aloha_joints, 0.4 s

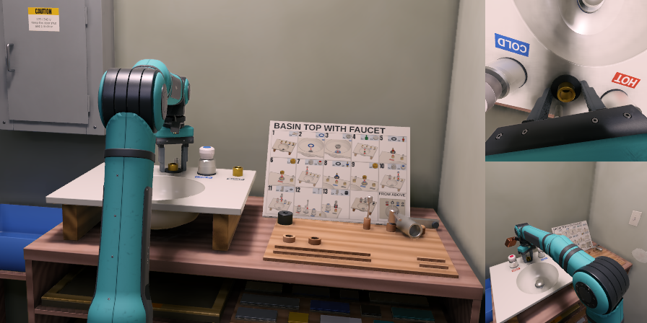R joints 2 12 85 0 82 -25, 786 -26 954, 0 1 -100, -39 92 0, 55. Base. Camera -841 -192 1328, 98 -2 -21, -2 -100 3
[0.037, 0.218, 1.488, 0.006, 1.431, -0.435, 0.50, 0.000, 0.000, 0.000]

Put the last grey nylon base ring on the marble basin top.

[0.037, 0.218, 1.492, 0.006, 1.428, -0.436, 0.62, 0.000, 0.000, 0.000]
